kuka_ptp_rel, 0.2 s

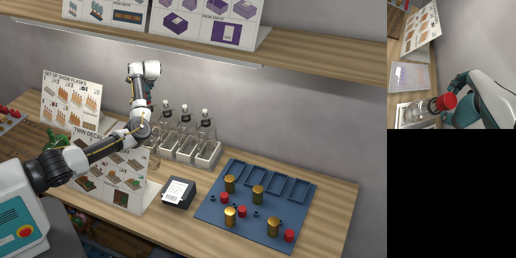R joints 35 70 66 71 -78 -20, 435 -691 307, 0 0 -100, 100 -7 0, 43, tips 15 18 124, 24 76 125, 6 76 125, -10 40 66, -21 39 60. Torso joints 381. Base. Camera -962 -173 1328, 67 -36 -65, -53 -85 -8

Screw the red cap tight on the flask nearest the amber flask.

GRIP(37.5)
SET_thumb({thumb_x -0.2, thumb_y 5.3, thumb_z 0.0})
SET_index({index_x 0.0, index_y -3.9, index_z 0.0})
SET_middle({middle_x 0.0, middle_y -4.0, middle_z 0.0})
